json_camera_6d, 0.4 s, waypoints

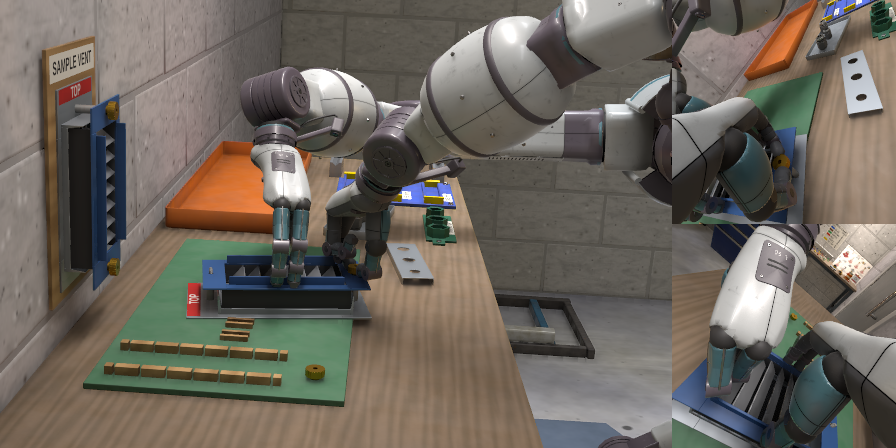R -74 55 1458, -8 96 25, 13 26 -96, 97, tips 21 0 153, 30 117 154, 6 118 154. L 26 75 1476, -6 95 29, 55 28 -79, 5, tips 24 -39 132, 27 -76 134, 9 -53 88. Base. Camera 512, 5 -96 -26
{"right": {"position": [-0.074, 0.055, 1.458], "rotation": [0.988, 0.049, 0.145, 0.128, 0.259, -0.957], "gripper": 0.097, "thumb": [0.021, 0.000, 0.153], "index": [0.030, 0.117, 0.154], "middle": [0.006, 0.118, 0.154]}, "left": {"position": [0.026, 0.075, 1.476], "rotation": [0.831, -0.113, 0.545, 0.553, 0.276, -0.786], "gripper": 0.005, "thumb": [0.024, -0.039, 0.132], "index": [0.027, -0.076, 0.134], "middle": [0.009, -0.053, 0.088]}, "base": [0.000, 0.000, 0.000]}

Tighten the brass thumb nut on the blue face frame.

{"right": {"position": [-0.077, 0.065, 1.462], "rotation": [0.989, 0.044, 0.145, 0.128, 0.265, -0.956], "gripper": 0.082, "thumb": [0.023, 0.028, 0.153], "index": [0.029, 0.099, 0.156], "middle": [0.005, 0.108, 0.154]}, "left": {"position": [0.024, 0.075, 1.476], "rotation": [0.921, -0.063, 0.385, 0.386, 0.291, -0.875], "gripper": 0.000, "thumb": [0.026, -0.055, 0.125], "index": [0.029, -0.061, 0.127], "middle": [0.009, -0.054, 0.083]}, "base": [0.000, 0.000, 0.000]}
